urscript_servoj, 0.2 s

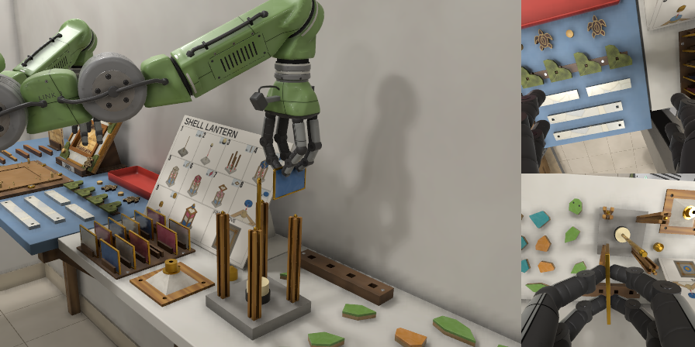R joints 10 15 73 28 112 158 -7, 578 -287 293, 0 1 -100, -31 95 1, 0, tips 18 -8 146, 18 8 146, -18 8 147, -18 -8 146. L joints 36 -36 90 64 72 -162 126, 360 401 224, 0 0 -100, 0 -100 0, 126, tips 18 74 147, 18 -74 147, -18 -74 147, -18 74 147. Torso joints 838. Base. Camera 112 -1048 561, 45 84 -30, 88 -47 1
servoj([0.1827, 0.2686, 1.2692, 0.4951, 1.9559, 2.7519, -0.1205]) # right
rq_move(255) # right
set_thumb([0.018, -0.008, 0.146]) # right
set_index([0.018, 0.008, 0.146]) # right
set_middle([-0.018, 0.008, 0.147]) # right
set_ring([-0.018, -0.008, 0.146]) # right
servoj([0.6333, -0.6362, 1.5628, 1.1255, 1.2612, -2.8237, 2.1981]) # left
rq_move(0) # left
set_thumb([0.018, 0.074, 0.147]) # left
set_index([0.018, -0.074, 0.147]) # left
set_middle([-0.018, -0.074, 0.147]) # left
set_ring([-0.018, 0.074, 0.147]) # left
set_torso([0.838])
set_base([0.000, 0.000, 0.0000])

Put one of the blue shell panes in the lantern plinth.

servoj([0.2143, 0.1270, 1.3150, 0.5877, 1.9429, 2.7563, -0.0727]) # right
set_thumb([0.018, 0.001, 0.142]) # right
set_index([0.018, -0.004, 0.140]) # right
set_middle([-0.018, -0.005, 0.141]) # right
set_ring([-0.018, 0.004, 0.140]) # right
servoj([0.6328, -0.6341, 1.5614, 1.1244, 1.2605, -2.8234, 2.1980]) # left
set_base([0.000, 0.000, 0.0003])
